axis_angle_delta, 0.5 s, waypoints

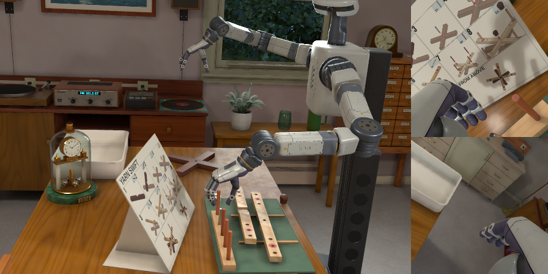R 626 -246 363, 0 0 -100, 100 0 0, 96, tips 15 -12 123, 21 106 124, 4 106 125, -13 107 122, -28 104 102. L 481 611 109, 6 4 -100, -100 0 -6, 29, tips 15 -25 124, 21 -68 125, 4 -69 125, -13 -69 121, -28 -72 109. Base. Camera 509 1983 747, 2 -95 -30, -100 -4 5

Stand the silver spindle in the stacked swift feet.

right position: 0.0 0.0 0.0
left position: 0.0 0.0 -1.7; rotation: 0.48 0.48 0.73 0.1; gripper: 1.9; thumb: 0.0 -0.5 0.0; index: 0.0 0.5 0.0; middle: 0.0 0.5 0.0; ring: 0.0 0.5 0.0; little: 0.0 0.6 0.0
base: 0.0 0.0 0.0
